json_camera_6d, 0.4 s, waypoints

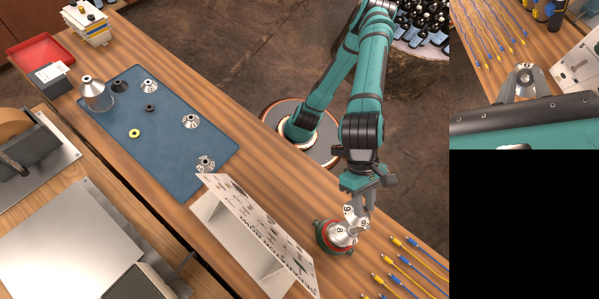R 371 158 635, 24 90 36, -90 35 -27, 30. Base. Camera 874, 8 -46 -88
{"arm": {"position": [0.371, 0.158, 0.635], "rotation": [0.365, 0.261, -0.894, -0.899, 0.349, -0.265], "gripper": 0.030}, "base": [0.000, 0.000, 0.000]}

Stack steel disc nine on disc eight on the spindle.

{"arm": {"position": [0.407, 0.202, 0.645], "rotation": [0.364, 0.254, -0.896, -0.898, 0.351, -0.266], "gripper": 0.000}, "base": [0.000, 0.000, 0.000]}
